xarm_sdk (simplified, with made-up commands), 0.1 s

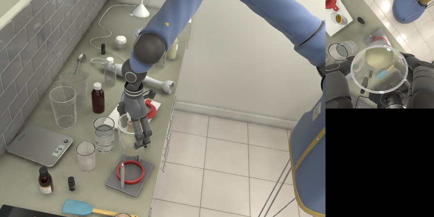R 745 52 1145, -1 0 -100, -70 72 1, 88, tips 0 -58 176, 15 52 178, -15 53 178. Base. Camera 559 892 2022, 8 -75 -66, -98 -18 8
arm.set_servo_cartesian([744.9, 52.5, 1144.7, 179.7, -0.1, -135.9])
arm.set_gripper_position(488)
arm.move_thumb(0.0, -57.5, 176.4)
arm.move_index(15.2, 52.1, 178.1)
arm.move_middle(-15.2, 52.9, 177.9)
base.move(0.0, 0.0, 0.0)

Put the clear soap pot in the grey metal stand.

arm.set_servo_cartesian([745.5, 53.1, 1102.2, 179.7, -0.1, -135.9])
arm.set_gripper_position(405)
arm.move_thumb(0.0, -46.6, 176.1)
arm.move_index(15.2, 42.7, 177.3)
arm.move_middle(-15.2, 44.1, 177.5)
base.move(0.0, 0.1, 0.0)
